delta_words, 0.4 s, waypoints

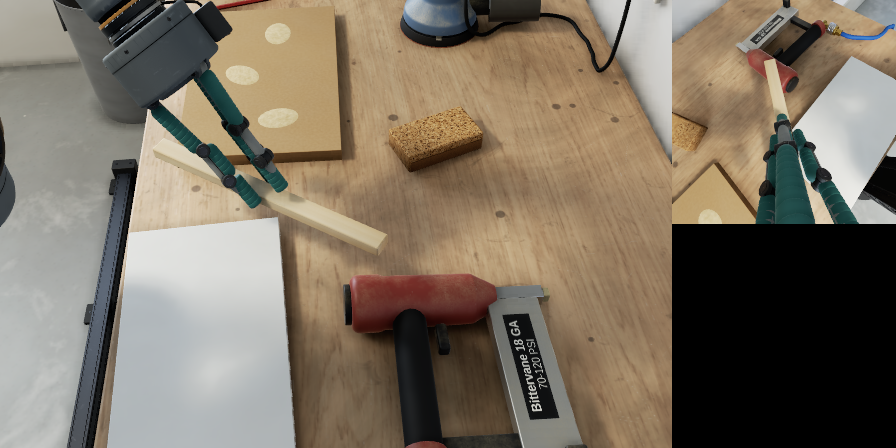R -99 562 552, 55 76 -34, -13 -32 -94, 26. Camera 683, -3 75 66, 100 4 0

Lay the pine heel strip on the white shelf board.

R left 32 down 4 near 63 cw 26 close 11
